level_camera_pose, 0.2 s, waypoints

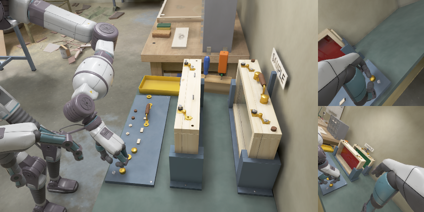R -281 436 360, 27 96 11, 90 -29 33, 119, tips 21 -14 152, 30 130 154, 6 130 155. L -214 742 607, 0 100 0, -91 0 41, 4, tips 24 -40 134, 27 -76 136, 9 -54 93. Base. Camera 783, -4 62 79, 100 6 0
R430609340527596511590471533119t500500500i500500500m500500500 L446686402500600500409500541004t500500500i500500500m500500500 B500500500

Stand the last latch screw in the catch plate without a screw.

L446689402500600500409500541004m500500499
